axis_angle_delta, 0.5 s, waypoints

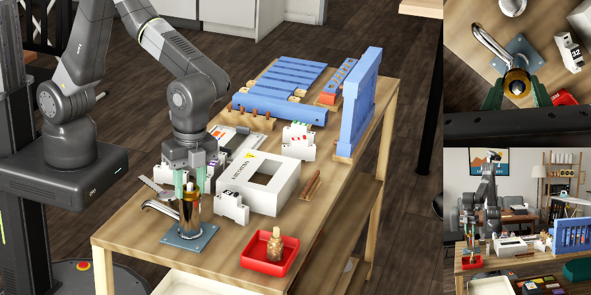R 545 -238 970, 0 -1 -100, 61 79 -1, 41. Base. Camera 1131 -1415 1773, -35 81 -47, 91 41 2

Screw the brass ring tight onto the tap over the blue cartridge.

position: 0.0 0.0 -0.1; rotation: 0.01 -0.01 -1.00 54.7; gripper: 3.1
base: 0.0 0.0 0.1
